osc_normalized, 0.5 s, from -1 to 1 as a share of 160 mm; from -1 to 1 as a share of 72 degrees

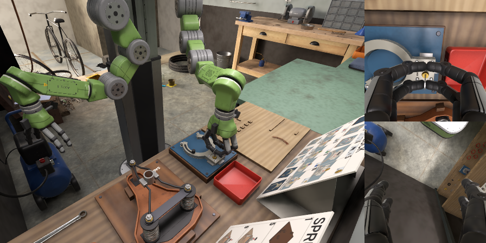R 69 -525 845, 0 0 -100, 87 50 0, 126, tips 18 -74 147, 18 74 147, -18 74 147, -18 -74 147. L 550 -106 864, 1 -2 -100, 100 -2 1, 0, tips 19 8 130, 18 -5 130, -18 -7 131, -18 7 130. Base. Camera 838 -564 1365, -59 57 -58, 69 72 1

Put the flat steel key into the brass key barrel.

[0.000, 0.000, 0.000, 0.000, 0.000, 0.000, -1.00, 0.000, 0.000, 0.000, 0.000, 0.000, 0.000, 0.000, 0.000, 0.000, 0.000, 0.000, 0.000, 0.007, -0.002, -0.035, 0.004, 0.027, 0.000, 0.99, 0.000, 0.000, 0.000, 0.000, 0.000, 0.000, 0.000, 0.000, 0.000, 0.000, 0.000, 0.000, 0.000, 0.000, 0.000]
